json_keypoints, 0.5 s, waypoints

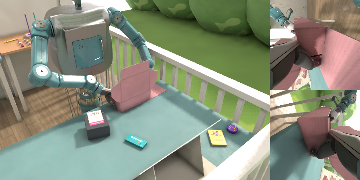R 434 3 787, 65 2 -76, -2 100 1, 6, tips 16 42 123, 20 63 124, 4 64 124. L 430 239 778, 70 -2 -71, 4 100 0, 0, tips 15 -36 124, 21 -50 125, 4 -51 124. Base. Camera 1408 -537 1628, -69 48 -55, 58 81 -2
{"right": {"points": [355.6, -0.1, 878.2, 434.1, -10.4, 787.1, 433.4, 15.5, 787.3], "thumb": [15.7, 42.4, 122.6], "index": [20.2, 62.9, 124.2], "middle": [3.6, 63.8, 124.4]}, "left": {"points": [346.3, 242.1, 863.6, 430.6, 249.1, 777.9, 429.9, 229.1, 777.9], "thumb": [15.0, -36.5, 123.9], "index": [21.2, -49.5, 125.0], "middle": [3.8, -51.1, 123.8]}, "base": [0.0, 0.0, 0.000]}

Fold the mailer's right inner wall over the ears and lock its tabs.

{"right": {"points": [354.7, -1.9, 883.7, 435.5, -8.0, 794.7, 434.8, 12.0, 794.9], "thumb": [13.9, 50.4, 118.6], "index": [20.2, 57.9, 123.3], "middle": [3.8, 61.9, 123.3]}, "left": {"points": [345.6, 241.4, 859.4, 430.2, 248.4, 773.9, 429.5, 228.4, 773.9], "thumb": [16.7, -47.9, 120.1], "index": [20.6, -44.8, 123.1], "middle": [4.6, -48.1, 122.8]}, "base": [0.0, 0.1, 0.000]}
